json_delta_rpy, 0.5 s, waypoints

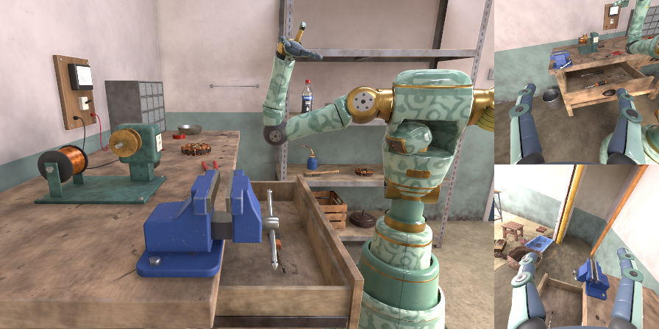R 271 -321 1245, 91 40 -8, 40 -82 40, 83, tips 0 -50 96, 0 49 97. L 331 123 1152, 21 -96 -21, -97 -18 -17, 83, tips 0 50 96, 0 -49 97. Camera 992 -191 1162, -90 -33 -27, -34 94 0

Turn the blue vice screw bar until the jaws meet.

{"right": {"position": {"x": 160.6, "y": 26.7, "z": -93.6}, "rotation": {"roll": 3.1, "pitch": 7.2, "yaw": -20.0}}, "left": {"position": {"x": -0.2, "y": 0.0, "z": 0.1}, "rotation": {"roll": 0.0, "pitch": -0.1, "yaw": 0.0}}}
